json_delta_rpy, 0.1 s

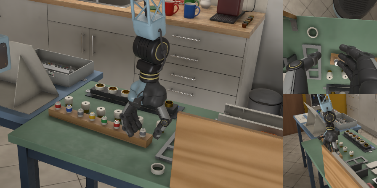R 568 -262 94, 0 0 -100, -11 99 0, 54, tips 0 -39 176, 30 38 178, 0 38 178, -30 37 178. Camera -409 -792 742, 79 45 -43, 51 -86 5

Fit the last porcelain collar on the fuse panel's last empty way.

{"arm": {"position": {"x": -12.9, "y": -18.0, "z": -2.7}, "rotation": {"roll": 0.0, "pitch": 0.0, "yaw": 3.6}}}
